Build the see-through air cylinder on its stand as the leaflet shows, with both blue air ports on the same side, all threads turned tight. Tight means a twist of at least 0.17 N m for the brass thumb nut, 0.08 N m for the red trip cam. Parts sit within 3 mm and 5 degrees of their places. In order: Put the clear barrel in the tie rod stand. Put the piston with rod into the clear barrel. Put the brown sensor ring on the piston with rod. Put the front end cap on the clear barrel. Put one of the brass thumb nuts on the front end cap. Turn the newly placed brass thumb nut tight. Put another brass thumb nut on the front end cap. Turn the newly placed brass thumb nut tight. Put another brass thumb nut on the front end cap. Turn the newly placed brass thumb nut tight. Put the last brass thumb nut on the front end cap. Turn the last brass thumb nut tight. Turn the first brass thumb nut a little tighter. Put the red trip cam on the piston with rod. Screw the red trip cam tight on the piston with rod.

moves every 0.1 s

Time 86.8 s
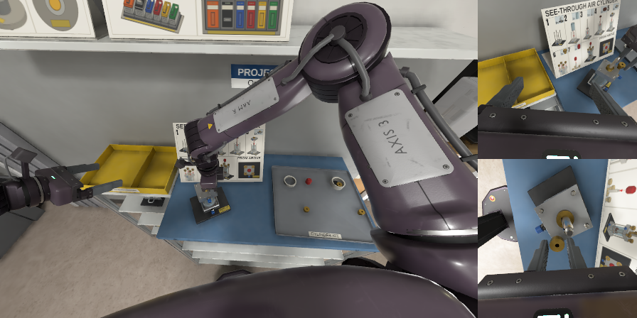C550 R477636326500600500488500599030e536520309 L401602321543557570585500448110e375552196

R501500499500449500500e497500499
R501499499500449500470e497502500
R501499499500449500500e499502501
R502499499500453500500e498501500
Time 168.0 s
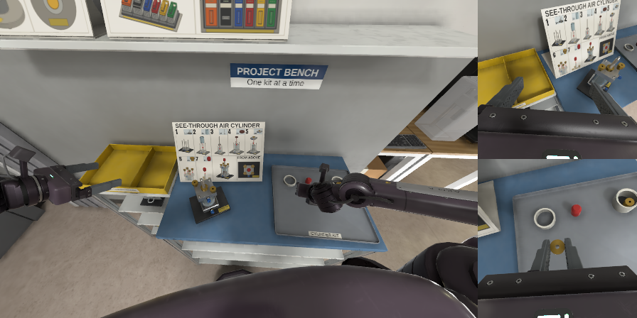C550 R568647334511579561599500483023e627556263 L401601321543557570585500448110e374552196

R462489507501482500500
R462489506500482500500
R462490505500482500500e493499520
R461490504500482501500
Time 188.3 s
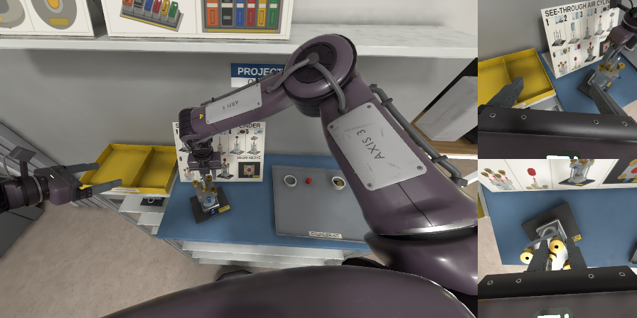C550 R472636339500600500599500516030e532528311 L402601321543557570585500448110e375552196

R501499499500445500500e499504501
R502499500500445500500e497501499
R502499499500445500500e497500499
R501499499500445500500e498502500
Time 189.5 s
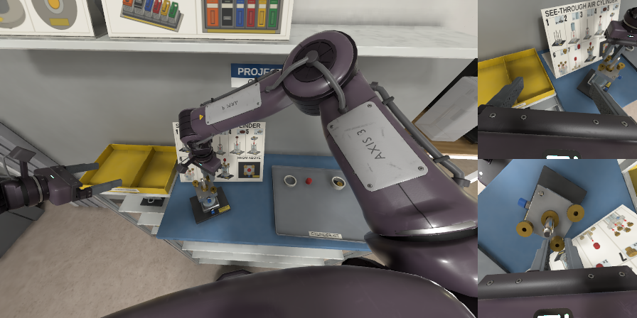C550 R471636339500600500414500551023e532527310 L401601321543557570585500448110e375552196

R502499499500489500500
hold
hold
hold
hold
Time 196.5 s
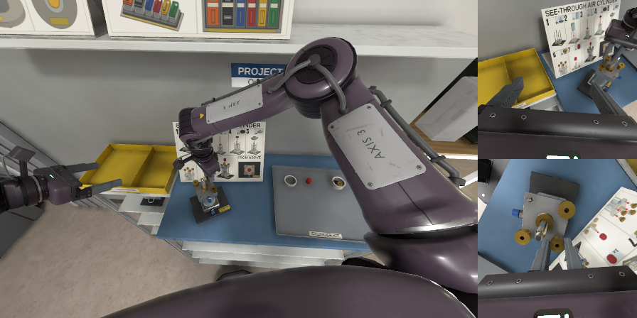C550 R472636339500600500442500581023e533529311 L402601321543557570585500448110e375552195

R502499499500555500500
R501499499500555500500
R501499499500555501500
R501499500501554501500
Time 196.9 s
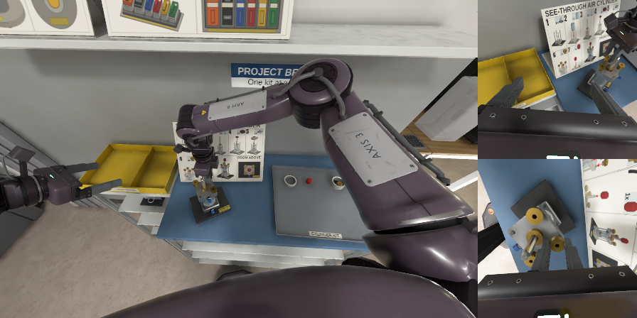C550 R472636338500600500522500598023e537536314 L402601321543557570585500448110e375552196

R501499500500554500500
R501499500500555500500
R501500500501555500500e500507501
R502500500501555500500e498503500
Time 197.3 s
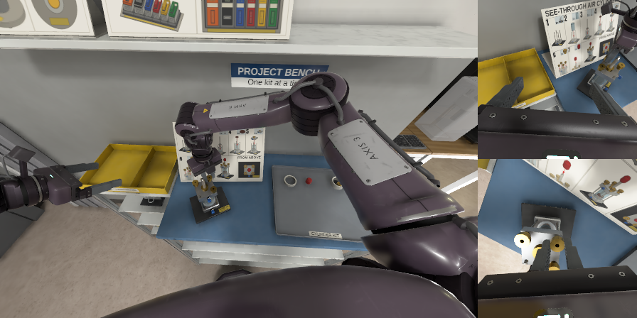C550 R472636338500600500587500550023e538542316 L401601321543557570585500448110e375552196

R502500500501555500500e499502500
R502500500500554500500e497499499
R502500501500554500500e497499499
R502500501501555500500e496500499
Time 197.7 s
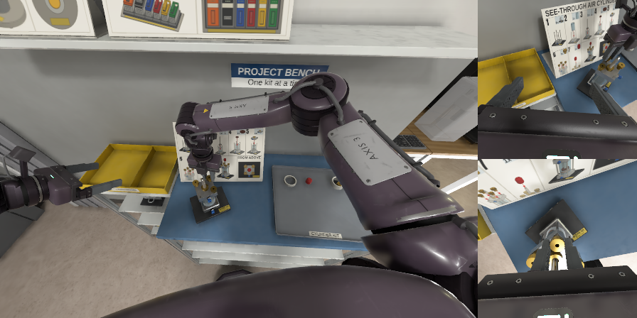C550 R471636339500600499595500469023e538542316 L402601321543557570585500448110e375552196

R502500501501555500500e496500499
R503500500501555500500e498503500
R503500500500555500500e498503500
R503500500500554500500e496499499
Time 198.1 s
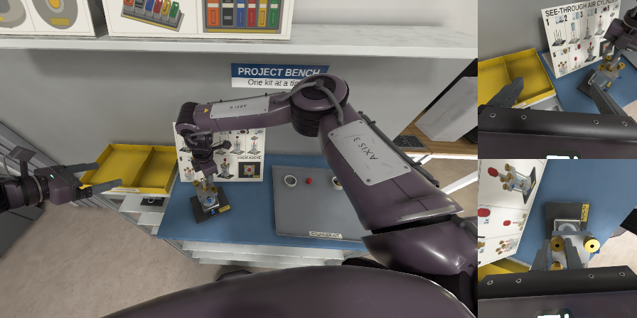C550 R472636339499600500540500408023e539542316 L402601321543557570585500448110e375552196

R503500500500554500500e496500499
R503500500500555500500e496500499
R503500500500555500500e495501499
R503500500500555499500e495502499
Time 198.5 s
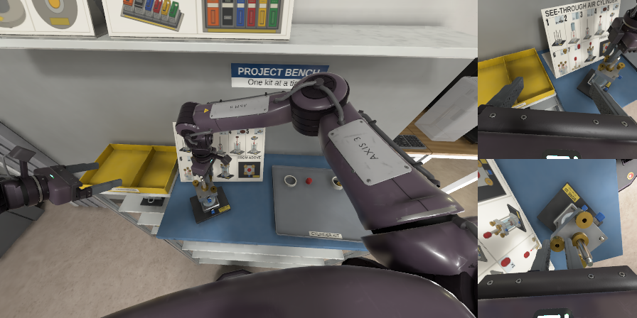C550 R471636339499600500459500409023e539542316 L402601321543557570585500448110e375552196

R503500499500555500500e495500499
R503500499500554500500
R503500499500550500510e499509501
R503500499500532500507
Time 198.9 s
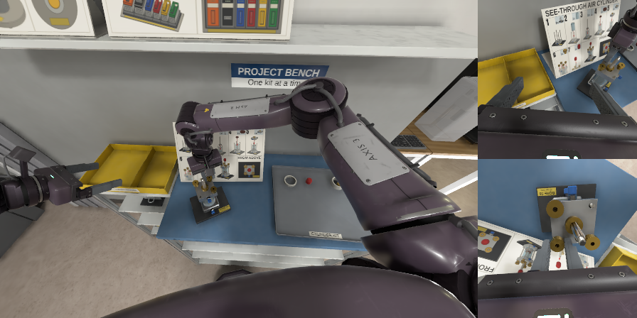C550 R472636339500600500407500462023e539544316 L402601321543557570585500448110e375552196

hold
hold
R501499498500496500500
R500499498500476500500
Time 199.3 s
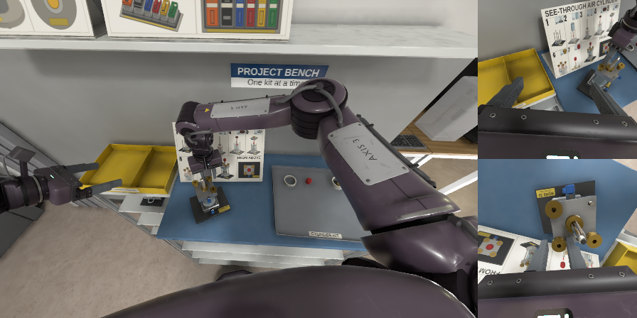C550 R472636339500600500408500460030e539544316 L401601321543557570585500448110e375552195

R500499498500456500500
R501499499500447500500e493486496
R501499499500445500500
R502499499500445500500e493485495
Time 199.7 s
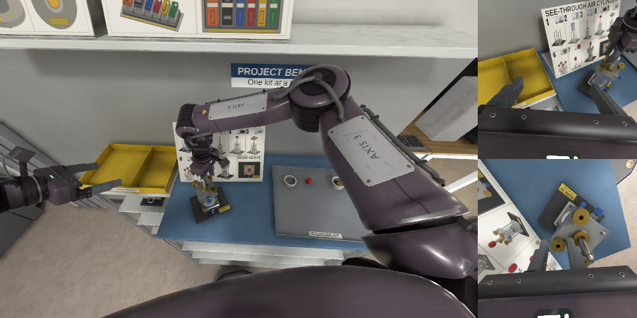C550 R472636339500600500465500406030e537539315 L401601321543557570585500448110e375552196

R502499499500446500500
R502499499500446500500e491486494
R501500499500445500500
R501499499500445500500e489485492
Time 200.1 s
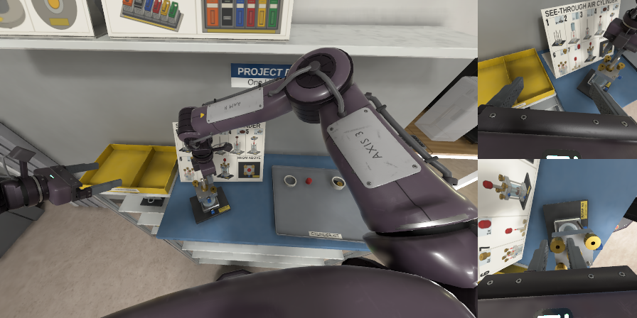C550 R471636339500600500547500411030e534532313 L401601321543557570585500448110e375552196

R502499499500446500500
R502499499500446500500e495495496
R502499499500445500500e499502500
R501499499500445501500e499503501
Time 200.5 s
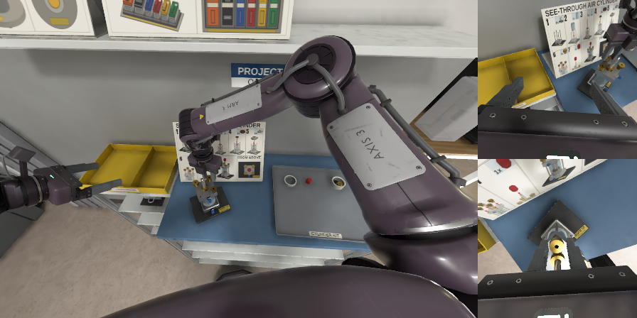C550 R472636339500600500597500475030e533528311 L402601321543557570585500448110e375552196

R501499499500446501500e498501500
R501500499500446500500e497503500
R501499499500445500500e497503500
R501499499500445500500e496501499
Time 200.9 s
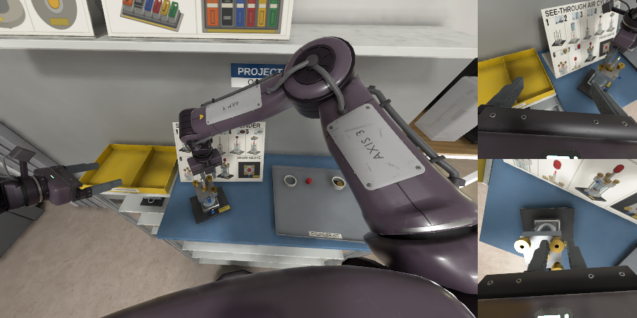C550 R472636339500600500583500555030e533529311 L401601321543557570585500448110e375552196

R502499499500445500500e497500499
R502500499500445500500e498502500
R502500499500446500500e499502500
R501499499500446500500e498502500
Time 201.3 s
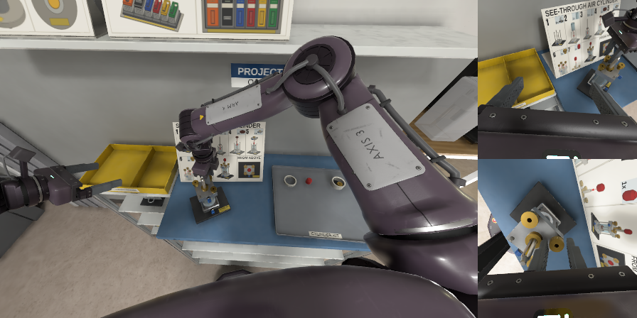C550 R472636339500600500515500599030e532528311 L401601321543557570585500448110e375552196

R501499499500445500500e497501499
R501499499500445500500e498502500
R501499499500445500470e498502500
R502499499500446500500e498501500
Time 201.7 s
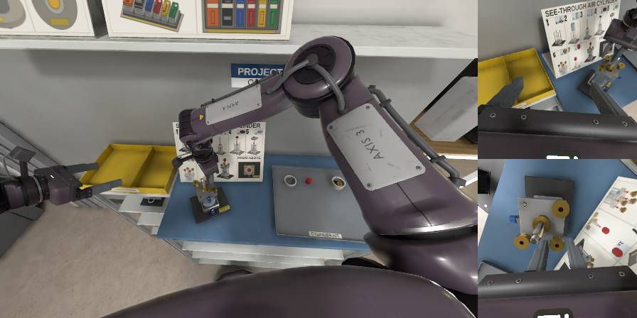C550 R472636339500600500437500577030e533528311 L402601321543557570585500448110e375552196

R502500499500450500500
R501499499500468500500
hold
hold
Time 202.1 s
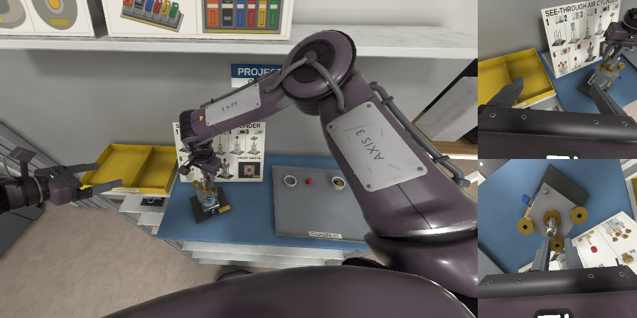C550 R472636339500600500412500548023e532527310 L402602321543557570585500448110e375552195

hold
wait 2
R502499499500523500500
R502499499500546500500
R502499499500554501500
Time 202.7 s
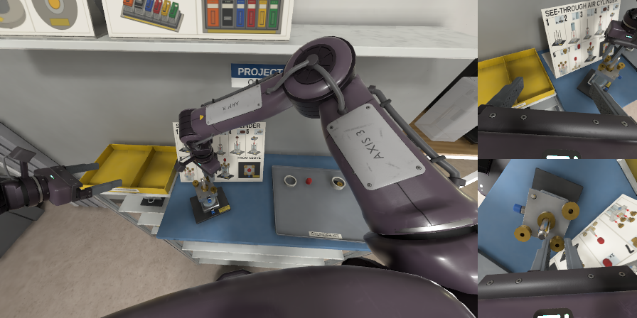C550 R472636339500600500433500575023e533529311 L402601321543557570585500448110e375552195

R501499499500555501500
R501499499500555500500
R501499499500554501500
R501499499500554501500
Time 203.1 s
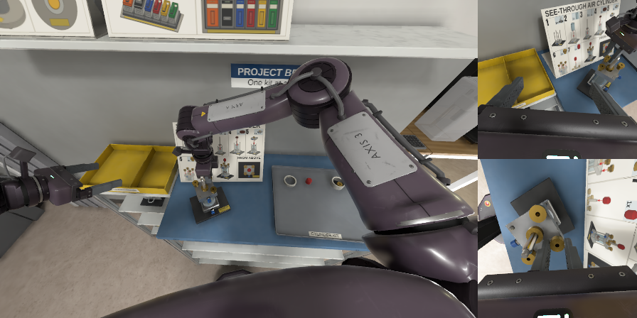C550 R472636338500600500511500599023e537537315 L401601321543557570585500448110e375552196

R501499500500555500500
R501499500500555500500
R501499500500555501500e499508501
R501499501501555501500e497499499
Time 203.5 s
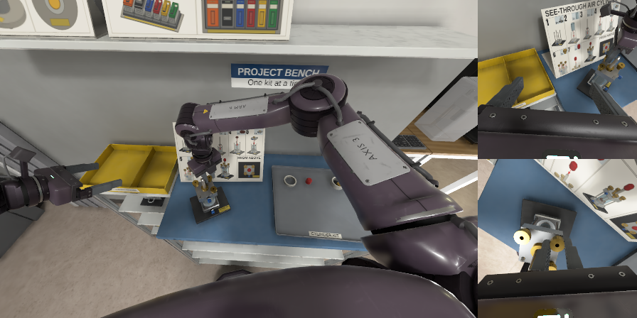C550 R472636338500600499581500558023e538542316 L401601321543557570585500448110e375552196

R501499501501555500500e499502500
R502499501501555500500e498502500
R502499501501554500500e496500499
R502499501500554500500e497500499
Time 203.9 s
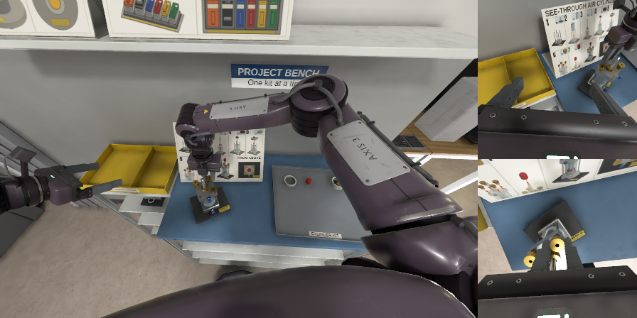C550 R471636338500600500598500479023e538542316 L402601321543557570585500448110e375552196

R502499501500555500500e497500499
R503499501501555500500e496499499
R503499501501555500500e497498499
R503499501501555500500e496499499
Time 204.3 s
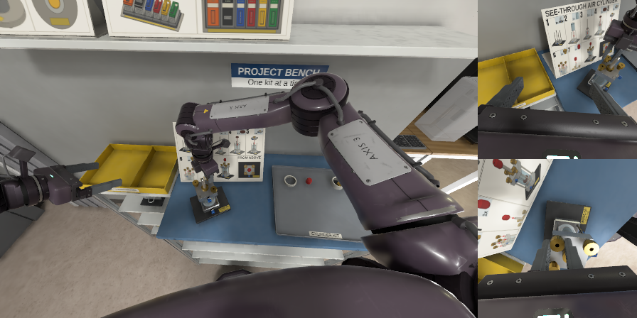C550 R471636338499600500550500413023e539542316 L402601321543557570585500448110e375552196

R503499500500555499500e498503500
R503499500500555500500e495500499
R503499500500555500500
R502499499500555500500e496501499
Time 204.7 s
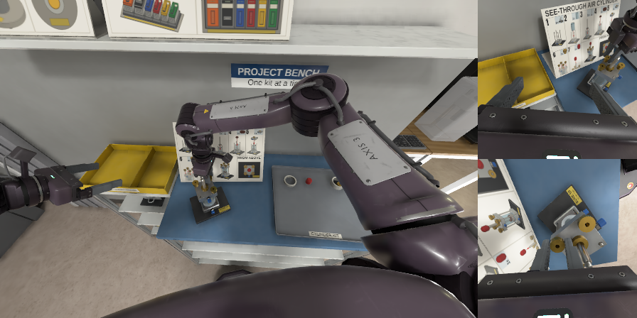C550 R472636339500600500470500405024e539543316 L402601321543557570585500448110e375552196

R502499500500555500500e494496498
R501499500501555500500
R502499500501552500500e499509501
R502499500500532500500
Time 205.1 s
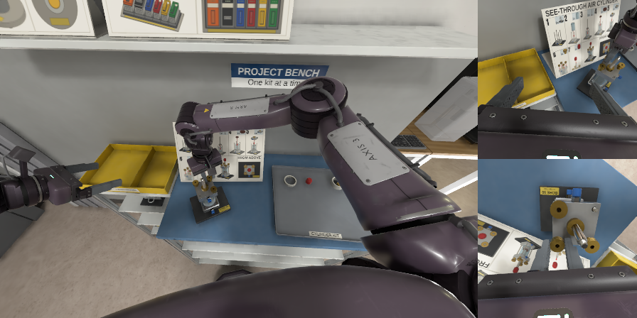C550 R472636339500600500410500457024e539544316 L401601321543557570585500448110e375552196

R502499499500511500500
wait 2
R502499499500501500510
R502499499500500500507
R502499499500500500500
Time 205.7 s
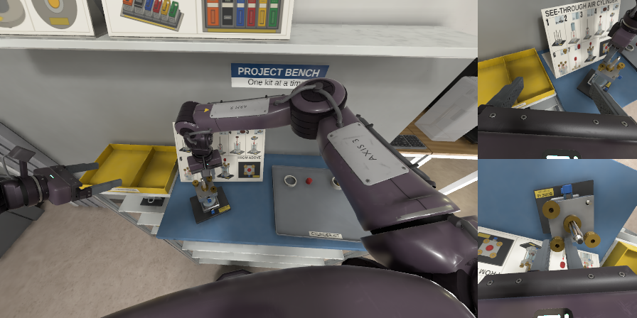C550 R472636339500600500406500466023e539544316 L402601321543557570585500448110e375552196

hold
hold
hold
R501500499500496500500
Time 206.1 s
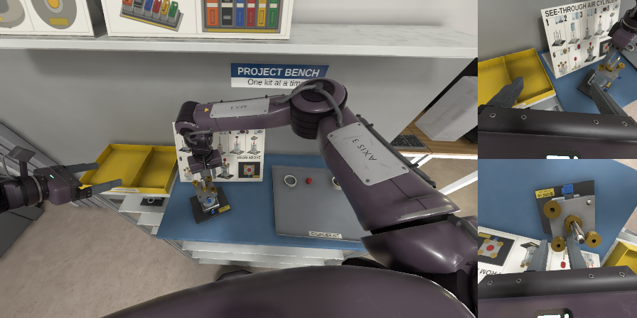C550 R472636339500600500406500466030e539544316 L401601321543557570585500448110e375552196

R501500499500478500500
R501499499500458500500
R502499499500449500500e493485496
R501499498500448500500
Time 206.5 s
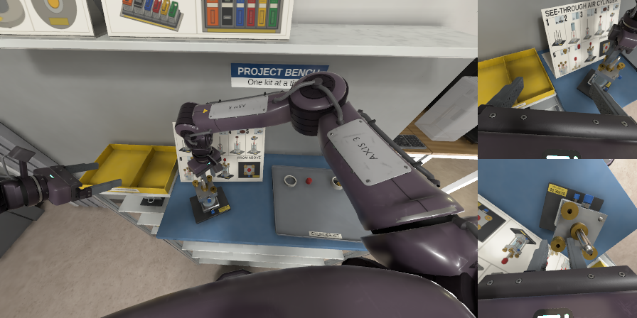C550 R472636339500600500436500423030e538540315 L401601321543557570585500448110e375552195

R501499499500448500500
R502499499500447500500
R502499499500447500500e493485494
R501499499500448500500
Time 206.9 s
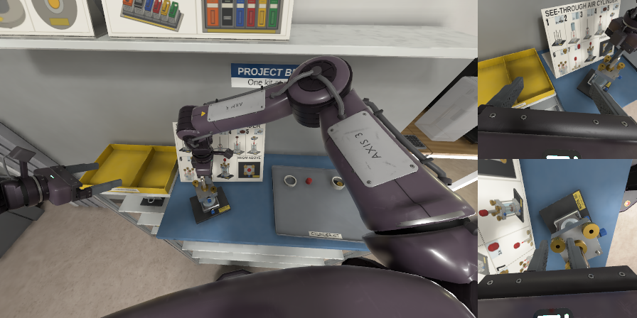C550 R472636339500600500512500401030e535534313 L401601321543557570585500448110e375552196

R501499499500448500500
R502499499500447500500
R502499499500447500500e493492495
R501499499500448501500e497499499
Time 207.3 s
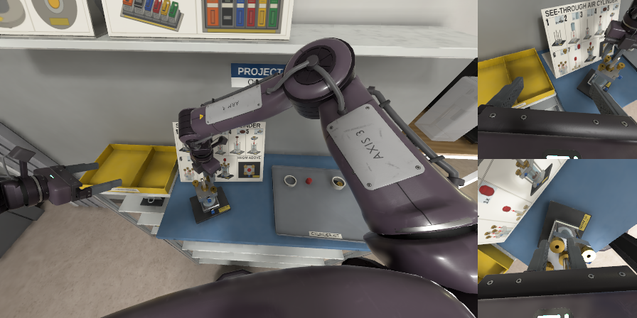C550 R472636339500600500580500440030e533529311 L402601321543557570585500448110e375552196

R501499499500448501500e498502500
R502500499500448500500e497501499
R502499499500447500500e496500499
R501499499500447500500e497502500
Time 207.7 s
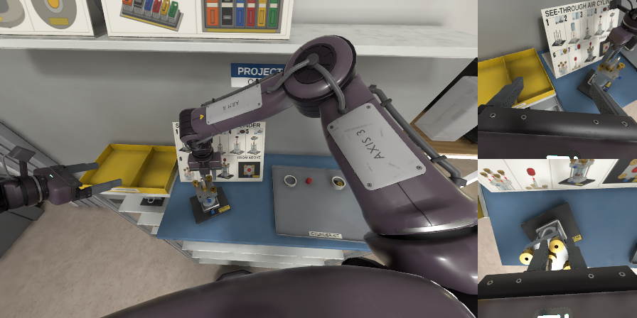C550 R472636339500600500599500516030e533528311 L402601321543557570585500448110e375552196

R501499499500448500500e497503500
R501498499500451500500e499502500
R502492499500470500500e502501501
R505487499501490501500e507497501
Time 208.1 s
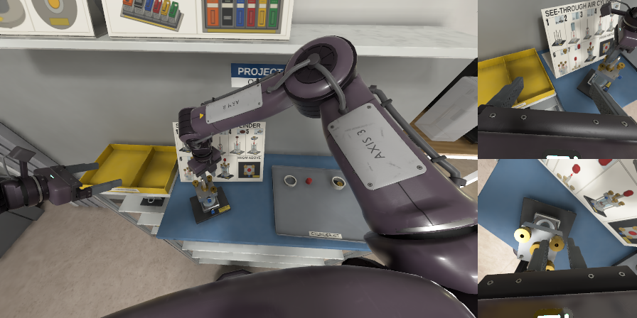C550 R472635339500600500569500573030e533528311 L402601321543557570585500448110e375552196

R514490501502499502500
R524494502503502503500
R537496504504504504500
R546497504505504505500
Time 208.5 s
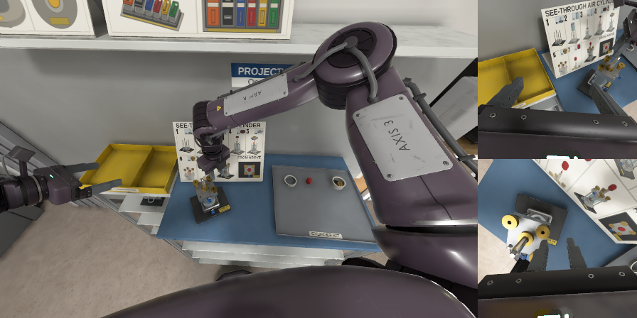C550 R482631340496600505570499572030e547524313 L402601321543557570585500448110e375552196

R551499504506504506500
R551501504507504507495e561503498
R551503504508504508500e567515495
R551506504508504508500e571523489
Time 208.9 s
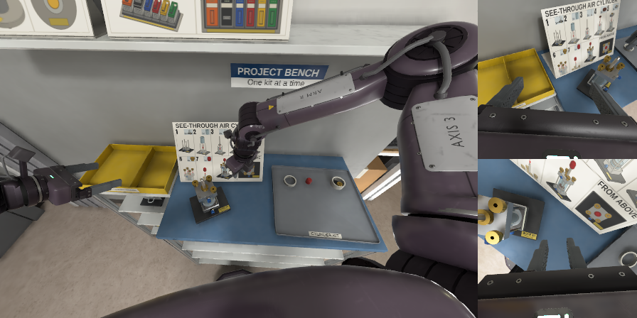C550 R503632342486598516574499567030e574526311 L401601321543557570585500448110e375552196

R550508505509505509500e571533481
R549510505510505509500e572540471
R550510504510504508500e565539462
R551510505509504507500e557535454
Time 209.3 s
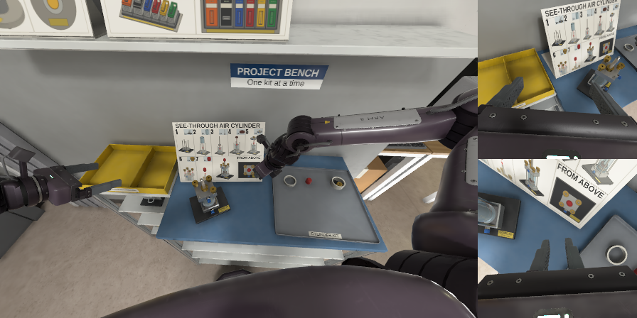C550 R525636344476592531578500562025e605541298 L401601321543557570585500448110e374552195

R551511505507505506500
R551511505506505505500
R551511505504504503500
R552511505502504502500
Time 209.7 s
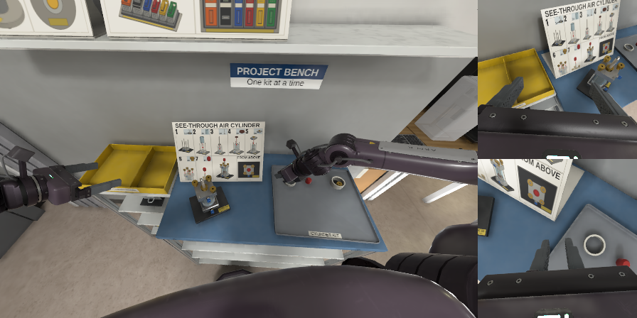C550 R547641347472587541582500557025e622551277 L401601321543557570585500448110e374552196

R551512505500505500500
R552513505498505499500
R552512506496504498500
R552512505494504496500
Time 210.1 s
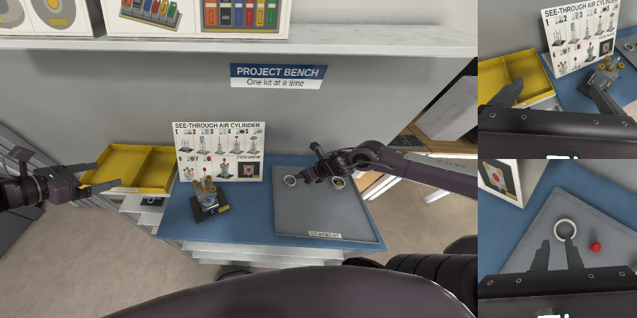C550 R570647349475588540586501551025e626554265 L401601321543557570585500448110e374552196

R551513505492505495500
R552513505490505494500
R552513505489505494500
R551514505488505494500
